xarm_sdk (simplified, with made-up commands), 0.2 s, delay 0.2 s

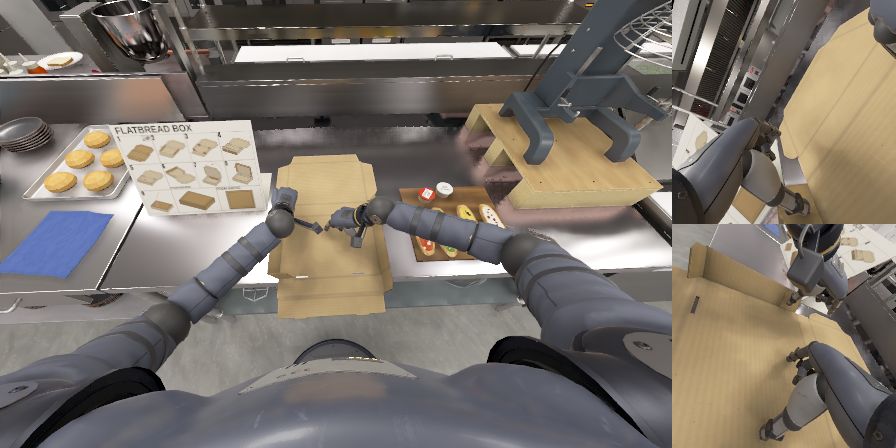R 501 -47 13, 1 0 -100, 55 84 1, 70, tips 15 -12 122, 15 103 125, 6 44 74, -10 41 66, -22 39 60. L 607 130 52, 38 29 -88, -92 25 -31, 72, tips 17 12 123, 15 -106 124, 6 -44 74, -10 -40 66, -21 -39 60. Base. Head -4 57. Camera 117 -4 676, 55 -4 -84, -7 -100 0
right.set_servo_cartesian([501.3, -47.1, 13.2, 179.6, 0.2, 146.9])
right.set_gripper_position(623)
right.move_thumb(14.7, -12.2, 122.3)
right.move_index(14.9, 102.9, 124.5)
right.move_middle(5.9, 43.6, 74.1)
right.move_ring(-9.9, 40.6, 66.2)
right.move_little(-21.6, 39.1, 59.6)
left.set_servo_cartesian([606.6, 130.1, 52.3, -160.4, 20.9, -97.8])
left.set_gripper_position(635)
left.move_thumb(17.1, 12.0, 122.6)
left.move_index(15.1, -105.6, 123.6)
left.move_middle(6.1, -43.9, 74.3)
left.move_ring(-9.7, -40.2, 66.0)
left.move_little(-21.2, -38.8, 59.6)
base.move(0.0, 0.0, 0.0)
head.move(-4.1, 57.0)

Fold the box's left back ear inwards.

right.set_servo_cartesian([498.8, -50.5, 2.3, 180.7, -0.1, 147.0])
right.set_gripper_position(490)
right.move_thumb(14.7, -7.9, 123.1)
right.move_index(16.5, 91.7, 127.3)
right.move_middle(5.9, 42.9, 74.1)
right.move_ring(-9.9, 40.9, 66.3)
right.move_little(-21.4, 39.2, 59.6)
left.set_servo_cartesian([616.5, 107.1, 102.1, -161.1, 20.8, -99.2])
left.set_gripper_position(641)
left.move_thumb(16.3, 12.1, 123.0)
left.move_index(15.5, -104.9, 123.9)
left.move_middle(6.1, -43.9, 74.8)
left.move_ring(-9.7, -40.3, 66.6)
left.move_little(-20.6, -38.6, 59.7)
